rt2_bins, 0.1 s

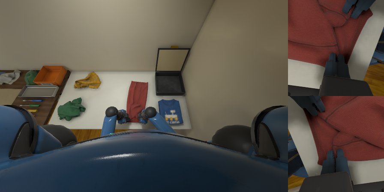R 284 28 22, 5 30 -95, 98 -18 0, 6. L 282 132 21, 4 -30 -95, -99 -14 0, 4. Base. Head 0 63. Camera 93 0 811, 46 0 -89, 0 -100 0

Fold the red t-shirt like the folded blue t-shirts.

0 128 128 128 128 128 128 235 128 128 128 128 128 128 253 128 128 128 128 128
